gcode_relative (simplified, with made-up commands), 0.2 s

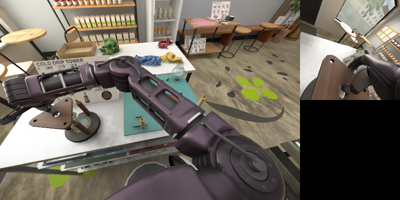R 516 230 1036, 6 3 -100, 88 47 7, 40, tips 12 14 104, 20 66 105, 5 66 105, -9 35 47, -18 35 43. Base. Head -28 52. Camera 118 -35 1397, 55 -29 -78, -46 -89 0

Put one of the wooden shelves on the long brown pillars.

G91 G1 X1.0 Y1.6 Z-1.0 A0.0 B0.0 C0.0 S25.2
M100 (base) 12.2 37.2 -4.7
